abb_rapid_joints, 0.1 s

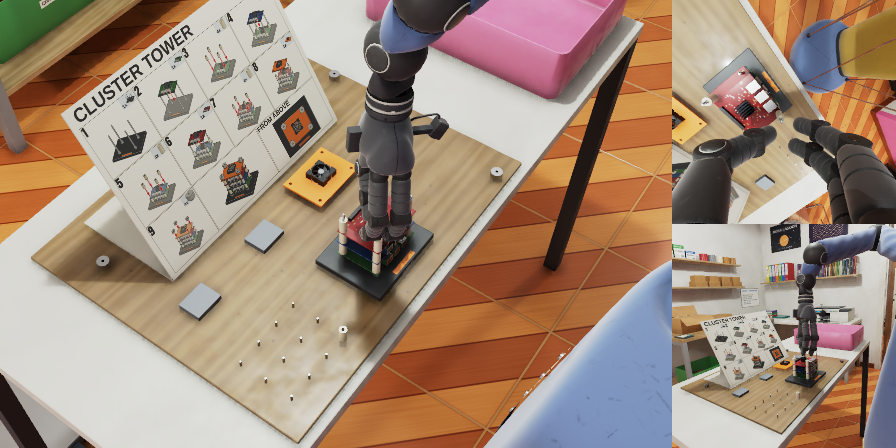R joints 121 31 -106 132 -61 25 36, 508 -10 152, -13 17 -98, -92 35 18, 17, tips 0 -21 176, 15 21 179, -15 17 177. Torso joints 555. Camera -79 463 1088, 51 -35 -78, -57 -82 0
MoveAbsJ [120.7,30.5,-106.1,131.6,-60.6,24.6,36.3], vmax, fine, tool0;
g_MoveTo 17.4;
Set_thumb [0.0,-21.0,176.3];
Set_index [15.2,21.1,178.6];
Set_middle [-15.2,16.7,177.3];
Set_torso [554.7];

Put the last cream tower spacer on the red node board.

MoveAbsJ [120.6,28.9,-105.1,131.6,-60.3,24.9,38.2], vmax, fine, tool0;
g_MoveTo 29.6;
Set_thumb [0.0,-26.9,176.0];
Set_index [15.2,26.2,177.8];
Set_middle [-15.2,24.3,177.6];
